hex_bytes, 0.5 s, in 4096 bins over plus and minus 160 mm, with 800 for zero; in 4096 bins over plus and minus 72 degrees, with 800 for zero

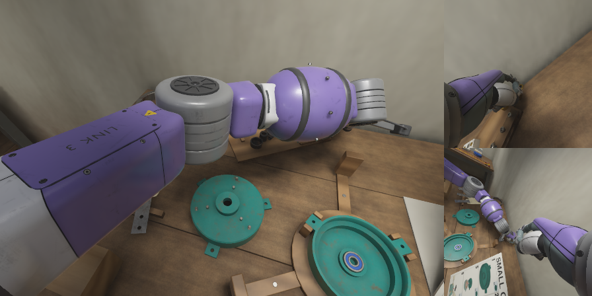R 419 33 162, 0 100 1, -58 -1 82, 0, tips 33 78 94, 28 106 124, 6 40 64, -10 38 58. L 305 406 409, 5 99 11, -42 12 -90, 0, tips 33 -78 94, 29 -110 122, 6 -40 64, -10 -38 59. Base. Head 17 49. Camera 428, 0 75 66, 100 0 0

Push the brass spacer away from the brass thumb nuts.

800800800800800800FFF8008008008008008008008008008008008007FE8158AB800800800FFF800800800800800800800800800800800800800800800800800
